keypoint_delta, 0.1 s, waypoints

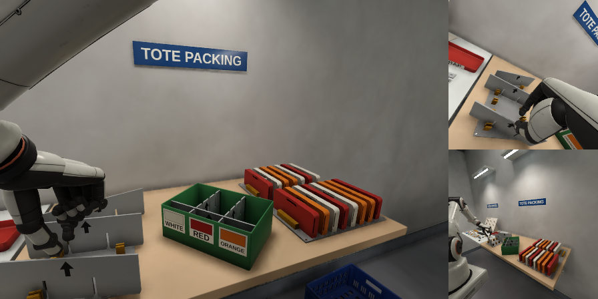R -291 259 352, 0 100 7, -3 -7 100, 3, tips 22 48 176, 22 85 178, 9 62 105, -14 58 94, -30 56 84. Base. Camera 395, 0 24 97, 100 -2 0

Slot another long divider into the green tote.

R500501500500500501500500501t500500500i499499500m500500500r500500500l500500500 B500500500
